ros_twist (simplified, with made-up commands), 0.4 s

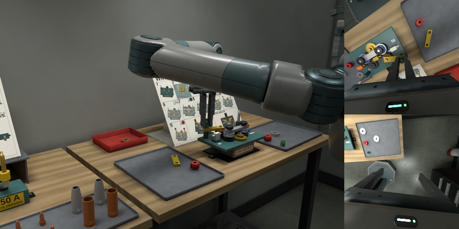R 433 -349 321, 0 0 -100, 0 -100 0, 128. L 543 233 119, 0 0 -100, 14 99 0, 17. Base. Camera -433 881 499, 85 -44 -29, -46 -89 1

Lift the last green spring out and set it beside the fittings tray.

right_twist: {linear: {x: 0.000, y: 0.000, z: 0.000}, angular: {x: 0.00, y: 0.00, z: 0.00}}
right_gripper: {position: 0.128}
left_twist: {linear: {x: 0.001, y: 0.001, z: 0.074}, angular: {x: 0.00, y: 0.00, z: 0.00}}
left_gripper: {position: 0.000}
cmd_vel: {linear: {x: 0.000, y: 0.000}, angular: {z: 0.000}}
